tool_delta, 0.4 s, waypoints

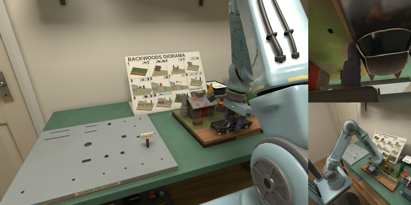R 271 324 562, -20 98 -6, 32 0 -95, 51. Base. Camera 370, -1 39 92, 100 3 0

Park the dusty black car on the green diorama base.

R501500504500500500510 B500500500
